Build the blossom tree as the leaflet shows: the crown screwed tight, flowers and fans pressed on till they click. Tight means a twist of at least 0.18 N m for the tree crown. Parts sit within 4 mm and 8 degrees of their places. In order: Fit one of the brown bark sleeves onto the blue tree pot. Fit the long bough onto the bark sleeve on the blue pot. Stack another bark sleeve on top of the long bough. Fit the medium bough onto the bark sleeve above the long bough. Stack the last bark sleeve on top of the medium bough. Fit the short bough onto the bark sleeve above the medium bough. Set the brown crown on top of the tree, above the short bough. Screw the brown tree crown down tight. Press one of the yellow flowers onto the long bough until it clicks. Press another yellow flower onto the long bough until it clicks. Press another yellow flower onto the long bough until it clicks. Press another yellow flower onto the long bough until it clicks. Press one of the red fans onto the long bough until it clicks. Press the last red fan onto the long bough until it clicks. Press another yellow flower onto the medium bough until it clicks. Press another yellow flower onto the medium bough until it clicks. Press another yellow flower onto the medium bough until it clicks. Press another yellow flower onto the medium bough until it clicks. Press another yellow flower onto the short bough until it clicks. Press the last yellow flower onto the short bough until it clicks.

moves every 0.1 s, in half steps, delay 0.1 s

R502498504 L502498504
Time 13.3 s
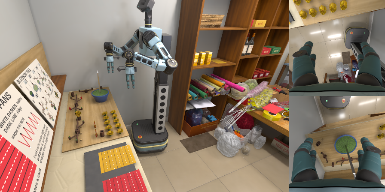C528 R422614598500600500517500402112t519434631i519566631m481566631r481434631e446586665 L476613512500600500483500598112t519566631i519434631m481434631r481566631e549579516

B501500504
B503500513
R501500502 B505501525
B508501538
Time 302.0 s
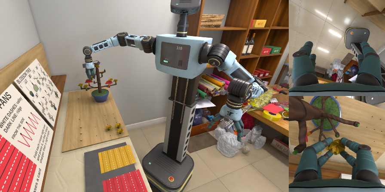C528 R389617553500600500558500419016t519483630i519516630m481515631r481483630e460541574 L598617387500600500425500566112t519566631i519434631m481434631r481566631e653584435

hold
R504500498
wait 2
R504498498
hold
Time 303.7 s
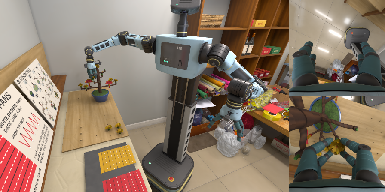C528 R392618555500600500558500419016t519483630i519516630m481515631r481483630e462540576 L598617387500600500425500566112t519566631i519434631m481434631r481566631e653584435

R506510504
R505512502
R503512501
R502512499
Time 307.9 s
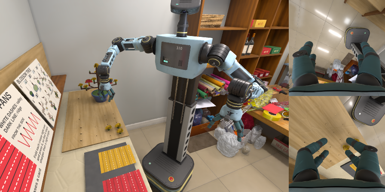C528 R434639493500600500596500471044t518470631i519530630m481531631r481470631e451552561 L598617387500600500425500566112t519566631i519434631m481434631r481566631e653584435

R569566404498466501500
R569568404500468500500
R571568403498470501500
R569572404498472501500
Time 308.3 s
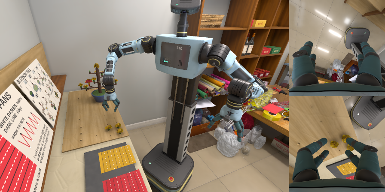C528 R445650477500600500600500491044t518470631i519530630m481531631r481470631e446562546 L598617387500600500425500566112t519566631i519434631m481434631r481566631e653584435

R568574407498474501500
R560574417498478501500
R550570434498484501500
R532554458498490501500e518532442
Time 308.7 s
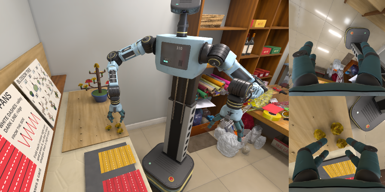C528 R456662461500600500600500506044t518470631i519530630m481531631r481470631e447573529 L598617387500600500425500566112t519566631i519434631m481434631r481566631e653584435

R517532479
hold
hold
hold
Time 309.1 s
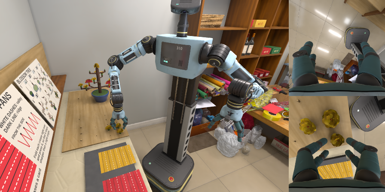C528 R460669455500600500599500511044t518470631i519530630m481531631r481470631e450577521 L598617387500600500425500566112t519566631i519434631m481434631r481566631e653584436

hold
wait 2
R499500503
R497500503
hold
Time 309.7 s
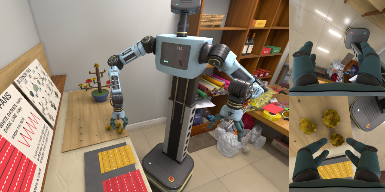C528 R460669455500600500599500511044t518470631i519530630m481531631r481470631e450577521 L598617387500600500425500566112t519566631i519434631m481434631r481566631e653584435

hold
hold
R503516503t500504500i500496500m500495500r500504500
R508532503
R508546503t500504500r500504500
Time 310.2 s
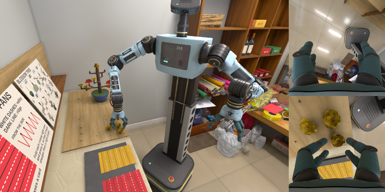C528 R460670455500600500599500510043t518470631i519530630m481530631r481470631e450577521 L598617387500600500425500566112t519566631i519434631m481434631r481566631e653584435

R505546502t500504500i500496500m500495500r500504500
R501536502500500500500t500504500m500495500r500504500
R502524504t500504500i500496500m500495500r500504500
Rt500504500i500496500m500495500r500504500
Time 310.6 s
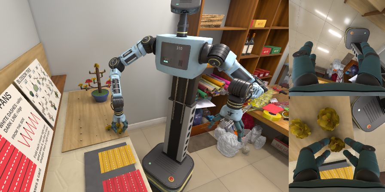C528 R461677455500600500599500510033t518476631i519525630m481524631r481475631e452581519 L598617387500600500425500566112t519566631i519434631m481434631r481566631e653584435

R501504502t500504500m500495500r500504500
Rt500504500i500496500m500496500r500504500
Rt500504500m500495500r500504500
R501500502t500498500i500496500m500501500r500504500
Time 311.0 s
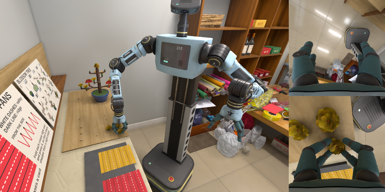C528 R461679455500600500599500510025t518480631i519521630m481519631r481479631e453581519 L598617387500600500425500566112t519566631i519434631m481434631r481566631e653584435

Ri500496501r500499500
Rt500503499i500498499m500495498r500503499
Rt500509498i500491497m500487496r500511497
Rt500513496i500485493m500481493r500518493
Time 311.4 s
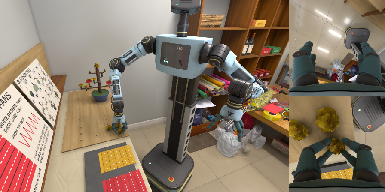C528 R461679455500600500599500510023t518479631i519519631m481519631r481480631e453581519 L598617387500600500425500566112t519566631i519434631m481434631r481566631e653584435

Ri500484493m500482493r500517493
Ri500486494r500515494
Ri500486495r500514495
hold
hold
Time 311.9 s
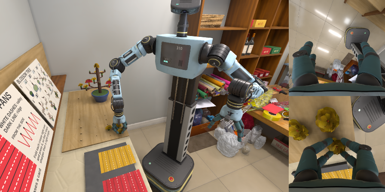C528 R461679455500600500599500510017t519483630i519516630m481516630r481484630e453582519 L598617387500600500425500566112t519566631i519434631m481434631r481566631e653584435

R501484502
R498464505
R489438516500502500500
R479418531500506500500
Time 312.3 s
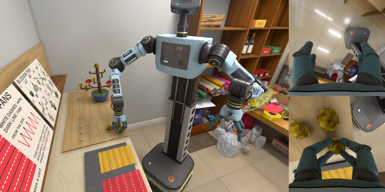C528 R461676455500600500599500511017t519483630i519516630m481516630r481484630e452581519 L598617387500600500425500566112t519566631i519434631m481434631r481566631e653584435

R465406555500510500500
R451402574499514498500
R443404588501516497500
R437408595501516497500
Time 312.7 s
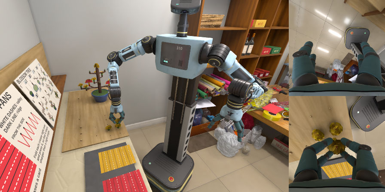C528 R455661464500600499600500505017t519483630i519516630m481516630r481484630e447572530 L598617387500600500425500566112t519566631i519434631m481434631r481566631e653584435

R435414601502518499500
R434418603502520499500
R433422606502520499500
R431424607502522499500
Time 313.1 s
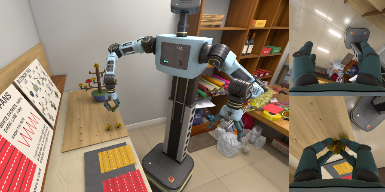C528 R444646481500600499600500494017t519483630i519516630m481516630r481484630e447561548 L598617387500600500425500566112t519566631i519434631m481434631r481566631e653584435

R430426609502522499500
R428428610502522499500
R429430612502522499500
R429434612500522500500
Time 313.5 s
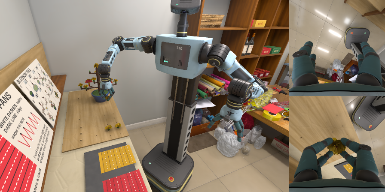C528 R432634498500600500598500482017t519483630i519516630m481516630r481484630e452549564 L598617387500600500425500566112t519566631i519434631m481434631r481566631e653584435

R429436612500520500500
R429438612500520500500i501487495m501484493r501515494e546464550
R428442615502518499500e546472545
R429446616502518499500
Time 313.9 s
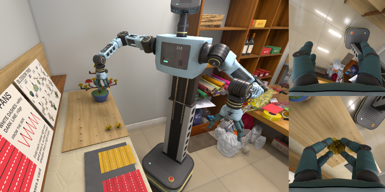C528 R421623517500600499596500471017t519483630i519516630m481516630r481484630e460540574 L598617387500600500425500566112t519566631i519434631m481434631r481566631e653584435

R430454618502516499500
R431462617500516500500
R445484603501512502500
R460504583501508502500
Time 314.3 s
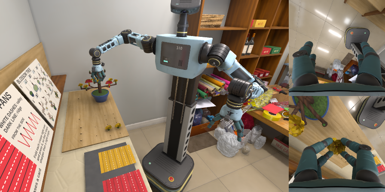C528 R409616537501600499592499462017t519483630i519516630m481516630r481484630e466537580 L598617387500600500425500566112t519566631i519434631m481434631r481566631e653584435

R479514551
hold
hold
hold
